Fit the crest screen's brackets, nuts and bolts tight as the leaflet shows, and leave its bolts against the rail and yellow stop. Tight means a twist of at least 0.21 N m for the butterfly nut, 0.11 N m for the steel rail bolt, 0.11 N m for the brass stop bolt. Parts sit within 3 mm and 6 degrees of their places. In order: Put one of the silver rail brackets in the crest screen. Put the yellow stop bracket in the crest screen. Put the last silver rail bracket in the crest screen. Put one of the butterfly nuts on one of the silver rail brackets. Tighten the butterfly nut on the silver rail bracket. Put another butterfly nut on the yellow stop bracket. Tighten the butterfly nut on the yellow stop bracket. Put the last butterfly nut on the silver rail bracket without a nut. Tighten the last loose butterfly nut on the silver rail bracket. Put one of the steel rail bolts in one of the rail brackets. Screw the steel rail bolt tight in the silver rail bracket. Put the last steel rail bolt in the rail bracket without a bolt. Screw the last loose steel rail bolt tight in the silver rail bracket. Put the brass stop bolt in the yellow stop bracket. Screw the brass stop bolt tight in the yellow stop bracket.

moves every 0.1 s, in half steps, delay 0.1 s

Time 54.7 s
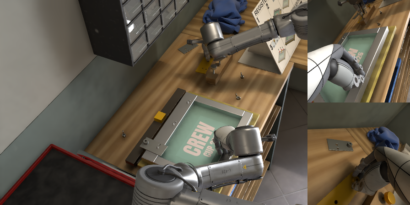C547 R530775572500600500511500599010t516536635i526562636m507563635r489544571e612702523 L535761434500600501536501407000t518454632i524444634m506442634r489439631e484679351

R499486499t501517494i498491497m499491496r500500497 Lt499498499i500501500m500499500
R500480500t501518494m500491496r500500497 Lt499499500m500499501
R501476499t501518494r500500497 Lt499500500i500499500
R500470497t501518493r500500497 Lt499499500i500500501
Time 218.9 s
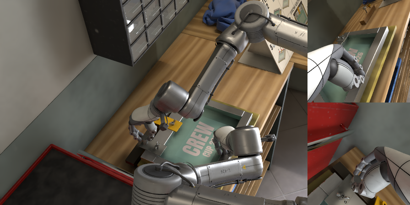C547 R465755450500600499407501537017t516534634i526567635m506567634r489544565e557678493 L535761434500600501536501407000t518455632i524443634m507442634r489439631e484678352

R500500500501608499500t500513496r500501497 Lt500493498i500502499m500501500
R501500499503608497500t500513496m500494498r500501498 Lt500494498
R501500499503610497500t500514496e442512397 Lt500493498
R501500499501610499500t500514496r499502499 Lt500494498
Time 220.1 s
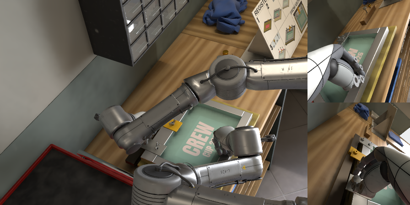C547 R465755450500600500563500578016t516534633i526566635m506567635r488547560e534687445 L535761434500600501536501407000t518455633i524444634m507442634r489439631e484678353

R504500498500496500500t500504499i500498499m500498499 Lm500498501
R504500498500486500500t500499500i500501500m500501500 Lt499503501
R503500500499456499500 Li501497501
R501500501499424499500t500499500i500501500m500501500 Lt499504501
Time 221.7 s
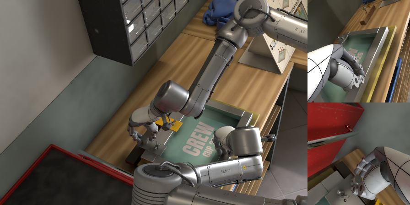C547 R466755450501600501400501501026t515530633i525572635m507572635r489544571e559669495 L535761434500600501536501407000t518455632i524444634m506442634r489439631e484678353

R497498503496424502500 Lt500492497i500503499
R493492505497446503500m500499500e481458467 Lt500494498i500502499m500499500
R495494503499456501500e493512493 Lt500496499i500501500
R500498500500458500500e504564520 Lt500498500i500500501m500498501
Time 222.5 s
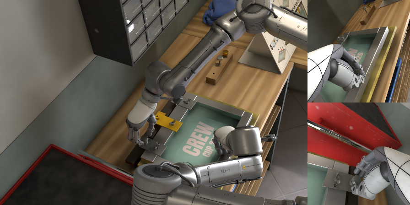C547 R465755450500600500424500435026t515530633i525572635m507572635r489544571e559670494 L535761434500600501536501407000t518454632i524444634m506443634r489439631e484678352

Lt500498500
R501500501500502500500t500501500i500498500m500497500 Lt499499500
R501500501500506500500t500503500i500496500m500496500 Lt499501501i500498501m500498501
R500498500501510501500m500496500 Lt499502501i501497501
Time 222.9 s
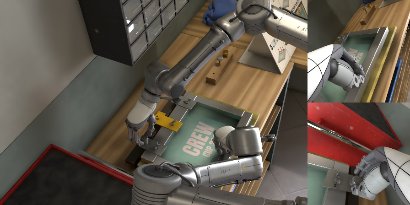C547 R465755450500600500424500435027t515529634i525572635m507571635r489544571e559670494 L535761434500600501536501407000t518454633i524444634m506443634r489439631e484678353

R500498500503518500500t500503501i500496500m500496500 Lt499503501
R500500500501530499500i500497500e492466488 Lm500498501
R501500499500542500500t500502500i500499500m500499500e498480496 Lt499504501i500497501
R504502498499548501500t501509497i500497499m500497498r500500497e511522515 Lm500498501
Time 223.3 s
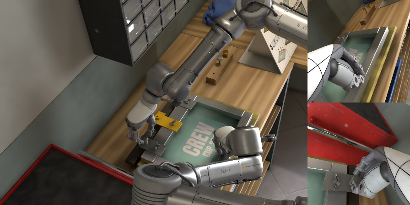C547 R465755451501600501413501450020t515531635i525567635m507567635r489544571e558663493 L535761434500600501536501407000t518455633i524444634m506442634r489439631e484678353

R505504497499550501500t501515495i499495498m500494497e520562529 Li500496501
R503502500500558500500t501513496r500500497 Lt499501501i500498501
R500500500500580500500t501513496i499494498m499491497r500500497 Lt500498500i500500501m500499501
R499500499501600501500t501512497i499493498r500500497 Lt500495499i500501500m501500500
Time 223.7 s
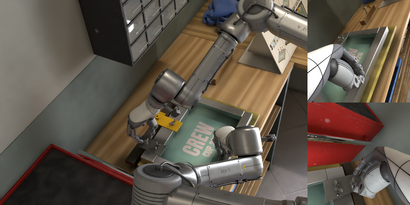C547 R465755450501600500401501489017t516534633i525567635m507568635r489544568e561674497 L535761434500600501536501407000t518455633i524443634m506442634r489439631e484678352

R500500500501608501500t501512496r500500497 Lt500497499
R500500500501610501500t501513496r500501497e447524442 Lt499499499i500499500m500499500
R501500499503610500500t500513496r500501497 Lt499501501i500498501
R501500499503610500500t500513496r500501497e439520416 Lt499501501m500498501
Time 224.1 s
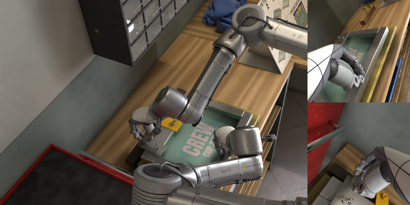C547 R465755450500600499417501555017t516533633i525566635m506566635r489544564e555679490 L535761434500600501536501407000t518455633i524443634m507442634r489439631e484678352

R501500499501608499500t500513496e439510406 Lt500499500i500500501m500499501
R503500500503608497500t500513496r500501498 Lt500499499
R503500500503610497500t500513496e449526395 Lt499501500i500499500
R503500500501606499500t500514496r500501499 Li501497501
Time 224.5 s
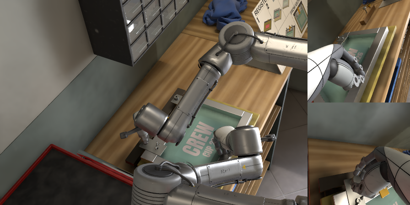C547 R465755450499600499493501600016t516533633i526566635m506566635r489545561e540684467 L535761434500600501536501407000t518455633i524444634m506442634r489439631e484678353

R503500500501600499500t500513496r500501499e461518387
R503500500500592497500t500513496m501493497e466510373 Lt500498500i500500501
R504500498501560499500t500513496 Lt500497499i500501500
R504500498501524499500t500513496 Lt500497499i500499500
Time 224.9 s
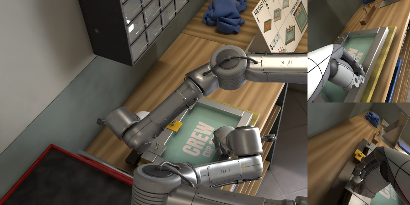C547 R465755450500600500559500581017t516534633i526566635m506567635r489546560e534687446 L535761434500600501536501407000t518455633i524444634m506442634r489439631e484678353

Rt500513496 Lt499499500
Rt500513496 Lt499500501i500498501
Rt500511497i499495499m499493498 Lt500498500i500500501
R504500498500496500500t500505499i499498499m500497499 Lt500498499i500501500
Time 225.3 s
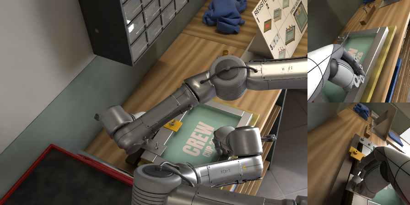C547 R465755450500600500563500578017t516534633i526566635m507567635r489546560e534687444 L535761434500600501536501407000t518454633i524443634m506442634r489439631e484678353

R504500498500488500500t500499500i500500499m501500500 Lt499500499i500499500
R503500500499460499500i500500499m500501500 Lt499501500
R503500500499426499500t500499500i500501500
R503498503499408501500t500499500m500501499 Lt500497499i500501500
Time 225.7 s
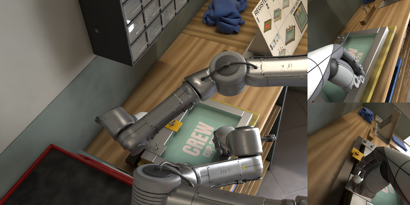C547 R465755450501600501544499590020t516532633i526568635m507569636r489546560e536684455 L535761434500600501536501407000t518455632i524443634m506442634r489439631e484678353

R503500503497404500500t500498500i500501500m500501499 Lt500492498i500503500m500501500
R501500501499404499500m500502500e533462583 Lt500490497i499505499m500502500
R501500501499404499500m500501500 Lt500490497i499504499
R503498500497404500500t500501500 Lt500493498i500502499m499500500
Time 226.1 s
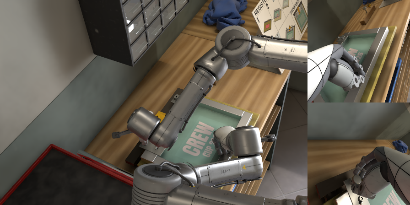C547 R465755450501600501474499596023t515531633i526569635m507570635r489546560e544676474 L535761434500600501536501407000t518454633i524444634m506443634r489439631e484678353

R501498501497404500500t500501500i500501500r500499501e548480578 Lt500497499i500501500m500499500
R502500504497402500500 Lt499499500i500499501m500498501
R500500503496402502500e550488567 Lt499501501m501498501
R501502501496404502500 Lt499502501i500498501m500498501
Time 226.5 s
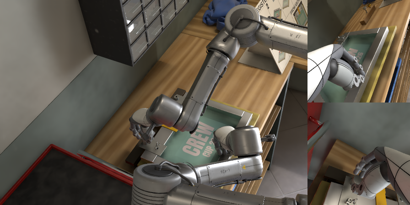C547 R465755450501600501416500554023t515531634i526570635m507571635r489546561e554672489 L535761434500600501536501407000t518454633i524444634m506442634r489439631e484677353

R500500503497404500500 Lt499503501i501497501
R502504504497404500500e527476524 Lm500498501
R500500503496404502500 Lt499504501
R499496504496422502500
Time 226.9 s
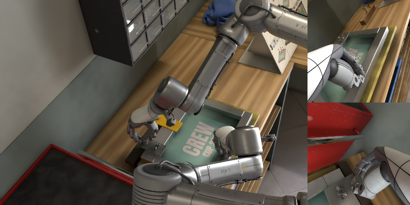C547 R466756450501600501401502485023t515531634i526570635m507572635r489546561e559666494 L535761434500600501536501407000t518454633i524444634m506442634r489439631e484678353

R493492505496444502500e480448463 Li500497501m500498501
R495494503499458501500e489498485
R499496499500460500500t500499500m500501500r500499503e504552514
R501496501500464500500e510574525 Lt499502501
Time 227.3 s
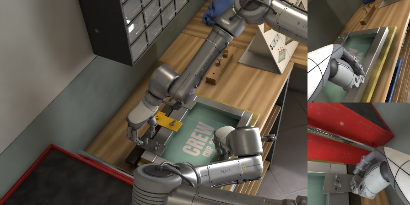C547 R465755450500600500416500446024t515531634i526570635m507571635r489545561e558664492 L535761434500600501536501407000t518455633i524443634m506442634r489439631e484678353

R501500501500478500500r500500502 Lt499500501i500499501m500499501
Lt499500500
Rt500499500i500501500r500499503
Rr500499504 Lt499502501i500498501
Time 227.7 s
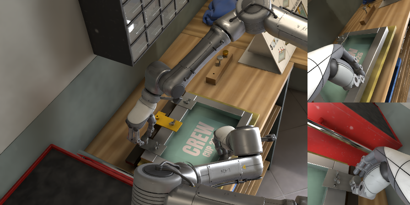C547 R465755450499600500424500435025t515530634i526570635m507572635r489545563e559669494 L535761434500600501536501407000t518455633i524444634m506442634r489439631e484678353

Rt500501501i499500501m500498501r500499507 Lt499503501i501497501m500498501
R501500501500504500500t500503501i499497501m500496501
R501500501500510500500m500495500
R500498500500518500500m500498499
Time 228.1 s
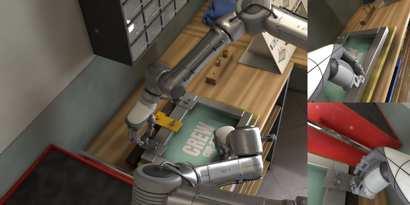C547 R465755450500600500423500436022t515531635i525570636m507569636r489544570e559668494 L535761434500600501536501407000t518455633i524444634m506442634r489439631e484678353

R500500500500526500500t500505498i500498499m500497498 Lt499504501
R501500499501536499500t501512496i500496498m499495498r500500497e492462482 Li500496501
R504500498501544499500t501516495i499493498m499493498
R503500497499546501500t501515496r500500497 Lt499502501i500497501
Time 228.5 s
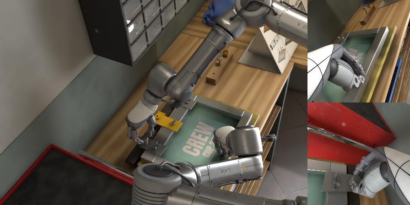C547 R465755451501600501413501451018t516533634i526568635m507567635r489544570e558662492 L535761434500600501536501407000t518455633i524444634m506442634r489439631e484678353

R503500497499550501500t501514496m500493497r500500497 Lt500498499i500500501m500499500
R501500499499570501500t501514496i499494498r500500497 Lt500494498i500502500m500501500
R500500500500590500500t501514496m500492497r500500497e490550496 Lt500493498i500502499
R500500500500600500500t501514496r500501497 Lt500493498
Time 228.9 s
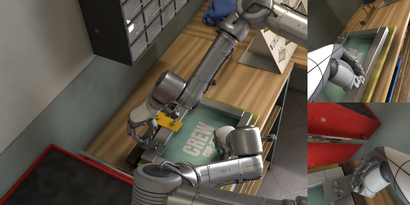C547 R465755450501600500400501490017t516534634i526567635m507568635r489544566e560669495 L535761434500600501536501407000t518456633i524444634m506442634r489439631e484678353

R499500499501600501500t501514496r500501497e456522453 Lt500494498
R500500500501602501500t501514496r500501497 Lt500496499i500502500m500499500
R501500501501602499500t501514496i499496499m500491496e444516428 Lt500496499
R501502501503602497500t500514496r500501498 Lt500496499
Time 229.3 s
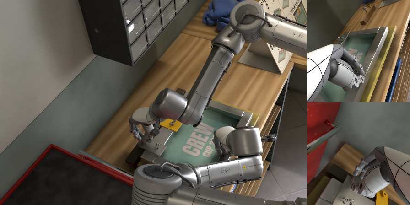C547 R465755450499600499426500567017t516534634i526565635m507567635r489545562e550675484 L535761434500600501536501407000t518455633i524443634m506442634r489439631e484678353

R503502500503600497500t501515496e446522414 Lt500496499i500501500
R503502500503600497500t501515496m499492497r500501499 Lt500497499
R501500499503594497500t501515496m499493497 Lt500498499i500499500
R503500500501560496500t501515496 Lt500499500m500499501
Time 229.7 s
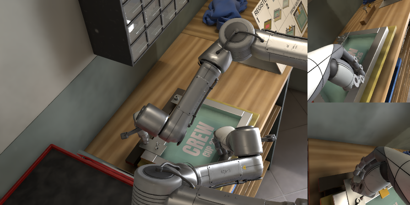C547 R465755450499600500489500599017t516533634i526566635m507567635r489546560e540680467 L535761434500600501536501407000t518455633i524443634m506442634r489439631e484678353

R506502500500522497500t500515496m500492497
Rt500514496 Lt500495499i500502500m500501500
Rt500514496 Lt500491497i499504499
R503502500501502499500t501517494i499494498m499489495 Lt500492497
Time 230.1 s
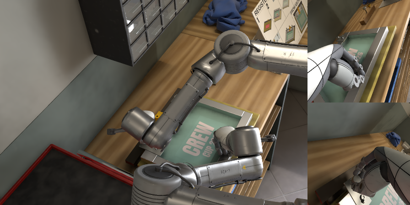C547 R465755450499600500507500600017t516534634i526566635m507568635r489546560e539681465 L535761434500600501536501407000t518454633i524443634m506442634r489439631e484678353

R503502500501504499500t502527490i498489496m499485493 Lt500494498i499502499
R504500501499506499500t502528489i498488496m499484493 Lt500497499i500501500m500499500
R504500501499512499500t502529488i497487495m499483492 Lt499499500m500499501
R504500501499518499500t502529488 Lt499499500i500500501
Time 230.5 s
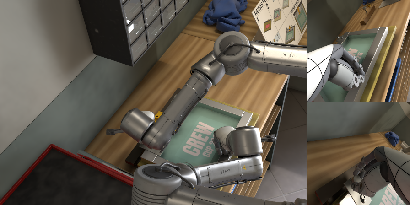C547 R465755450500600500510500599016t516535634i526565635m507567635r489546560e539682463 L535761434500600501536501407000t518454632i524443634m506443634r489439631e484678352

R503500500500530500500t502529488 Lt499499500
R503500500500540500500t502529488i498488496 Lt499499500
R504500501500546500500t502529488 Lt499501501i500498501m500498501
R504500501500546500500t502529488 Lt499502501
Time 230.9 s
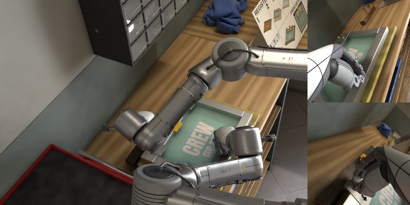C547 R465755450500600500533500594015t516535634i526565635m507567635r489546560e536685456 L535761434500600501536501407000t518454633i524444634m506443634r489439631e484678353

R503500500500546500500t502529488 Lt499503501
R504502501499544499500t502528489 Li501497501m501497501
R507502498499528499500t502528489i497490496 Lt499504501
Rt502527490i497491497
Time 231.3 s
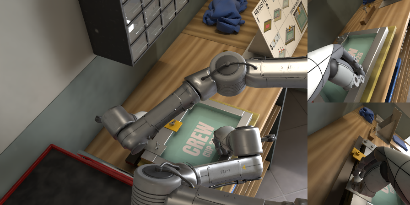C547 R464755451500600500561500579015t516535634i526564634m508568635r489546560e534689447 L535761434500600501536501407000t518454633i524444634m506442634r489439631e484678353

Rt502526490i497492497
Rt502526490m498483493 Lt499502501i500498501m500498501
Rt501520493i498494498m499488495 Lt499499500i500499501m500499501
Rt500507498i500497499m500496498
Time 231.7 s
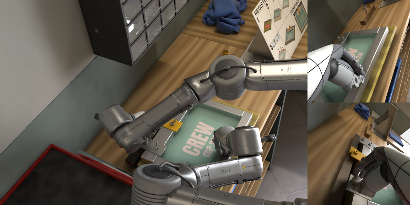C547 R464755450500600500562500578015t516535634i526565635m507567635r489546560e534689446 L535761434500600501536501407000t518454633i524443634m507442634r489439631e484678353

R504502498t500499500i500499500m501501500
Ri500499500 Lt499500500
R504500498500500500500i500500499m500501500 Lt499502501i500498501m500498501
Rt500499500i500500499m500501500 Li500497501
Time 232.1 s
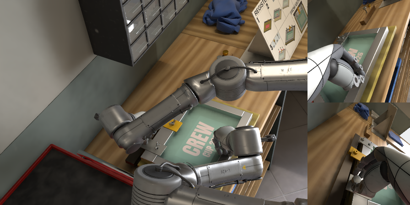C547 R465755450500600500563500578020t516532634i527567635m508569635r489546560e534689446 L535761434500600501536501407000t518454633i524444634m506442634r489439631e484678353

Rt500498500i500502500m500503500 Lt499503501
Rt499493500i499507500m500507500r500499503
Rt499491500i500512500m499509500r500498506 Lt499504501m500498501
Rt498490500i499514500m499510500r500498508
Ri499508501m499506500r500498507 Lt499502501
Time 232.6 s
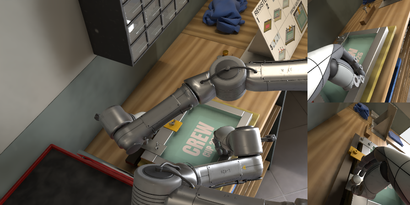C547 R465755450500600500563500578035t514525634i526576635m507577635r489545564e534689446 L535761434500600501536501407000t518454633i524443634m506442634r489439631e484678353

R503500503r500499505 Lt499499500i500499501m500499501
R504500504 Lt500498499i500500501
Lt500498499
Rr500500501 Lt499499500i500499500
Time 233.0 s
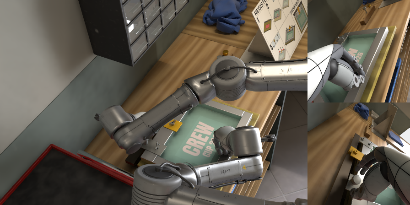C547 R465755450500600500563500578045t514520634i525581636m507582635r489543570e534689446 L535761434500600501536501407000t518454633i524444634m506442634r489439631e484678353

Lt499500501
Li501497501
R504494501e498492493
R504486501e499482499 Lm500499501
R509472511500492500500e503464524 Lt499503501
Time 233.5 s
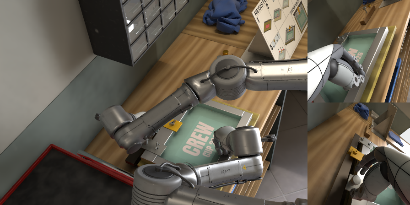C547 R465754450500600500563500578045t514520634i525581636m507582635r489543571e534686447 L535761434500600501536501407000t518454633i524443634m506442634r489439631e484678353

R520458523500482500500 Li500498501m500498501
R535448545500472500500 Lt499504501i500498501
R549454562499464499500e543428608
R559460575499462499500e556428612 Lt499504501i500497501
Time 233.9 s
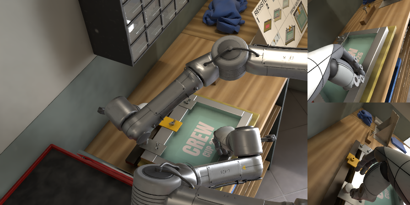C547 R470746457499600501549499587045t514520634i525581636m507582635r489543571e540673466 L535761434500600501536501407000t518454633i524443634m506442634r489439631e484678353

R565466580499462499500e566444610 Lt499504501
R566474583499464499500e572460602
R564478584499468499500
R563484586499470499500 Lt499501501i500499501m500499501
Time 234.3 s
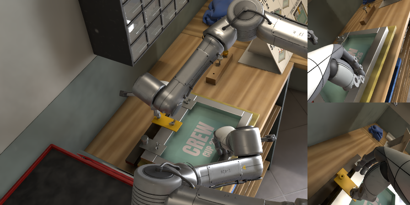C547 R483739474499600500523500597045t514520634i525581636m507582635r489543571e556662489 L535761434500600501536501407000t518455633i524443634m506442634r489439631e484678352

R563490586500470497500 Lt500498500i500500501
R564494584500472497500e586484572
R564496584500474500500e591486566 Lt500499499i500499500
R564498584500472500500e595492561 Lt499501500i500498500
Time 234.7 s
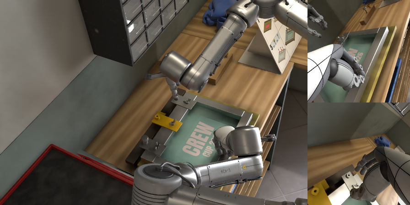C547 R495737490500600500504500600045t514520634i525581636m507582635r489543571e570659502 L535761434500600501536501407000t518455633i524444634m506442634r489439631e484678352

R564502584500472500500e598496555 Lm500498501
R564504584500474500500e600500547
R563508583500474500500e601504540 Lt500497499i500500501m500499500
R563512583500472500500e603506535 Lt500494498i500502500m501500500
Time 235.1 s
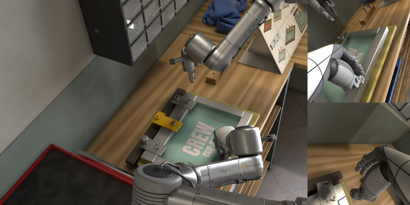C547 R509737509500600500483500599045t514520634i525581636m507582635r489543571e592658514 L535761434500600501536501407000t518455633i524443634m506442634r489439631e484678352

R563512583500472500500e601506528 Lt500493498m500501500
R563516583500472500500e599508521 Lt500493498
R561520582499470501500e594510515 Lt500494498m499500500
R561524582499470501500e588510509 Lt500496499i501500500m500499500
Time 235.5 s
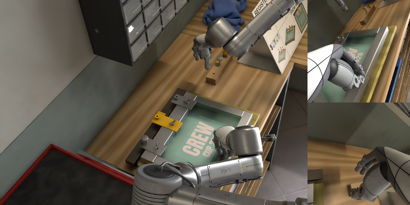C547 R524741529500600500460500592045t514520634i525581636m507582635r489543571e620659521 L535761434500600501536501407000t518455633i524444634m506443634r489439631e484678352

R560530580500468500500e581512505 Lt500498500i500499501m500498501
R557536578500468500500e568512502 Lt499500500i500498501
R554540572500468503500e555512501
R543536560500472503500 Lt499501501
